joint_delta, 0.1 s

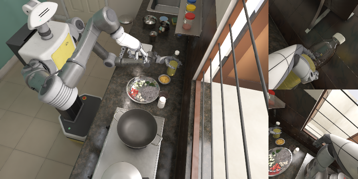R joints 110 54 -63 115 87 -97 84, 582 -60 503, 0 0 -100, 100 0 0, 104, tips 9 -10 133, 26 112 135, 7 113 135, -11 43 72. L joints 29 8 7 78 12 -21 81, 849 300 123, 77 -63 -10, -63 -78 0, 39, tips 15 -26 132, 24 -95 138, 6 -67 135, -11 -83 131. Torso joints 743. Camera 731 -633 1094, -13 54 -83, 97 24 1

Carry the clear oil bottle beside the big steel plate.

R501494498506499498513494t501507501i500495501m500495500r500500500 L503501502511496485503485t498476494i500505501m499513495r500501499
